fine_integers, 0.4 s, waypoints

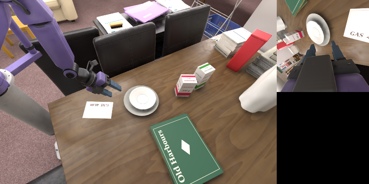R 425 243 886, 53 36 -77, -64 -42 -64, 55. Camera 666 -42 1410, -21 52 -83, 91 42 3
42453,24263,88617,-21984,11745,-4195,5522

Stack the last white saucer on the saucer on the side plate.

41624,23667,89817,-22001,11735,-4203,9400
